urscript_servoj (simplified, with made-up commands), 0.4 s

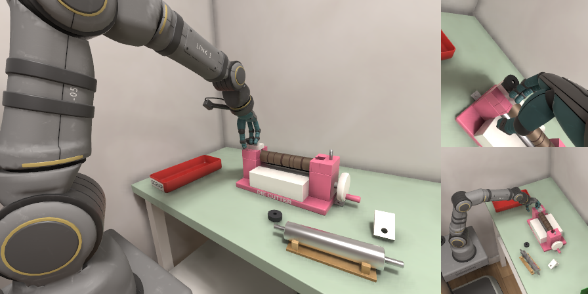R joints 25 8 25 106 -1 30 -4, 531 6 148, 0 1 -100, 100 5 0, 40, tips 13 13 104, 18 66 106, 3 66 105. Torso joints 499. Base. Camera 21 -308 313, 74 62 -28, 62 -78 -8
servoj([0.4366, 0.1402, 0.4295, 1.8440, -0.0113, 0.5267, -0.0676])
rq_move(128)
set_thumb([0.013, 0.013, 0.104])
set_index([0.018, 0.066, 0.106])
set_middle([0.003, 0.066, 0.105])
set_torso([0.499])
set_base([0.000, 0.000, 0.0000])

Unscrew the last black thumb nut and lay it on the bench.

servoj([0.3005, 0.2618, 0.3847, 1.6937, -0.1669, 0.5649, 0.1065])
rq_move(121)
set_thumb([0.013, 0.012, 0.104])
set_index([0.018, 0.067, 0.106])
set_middle([0.003, 0.067, 0.105])
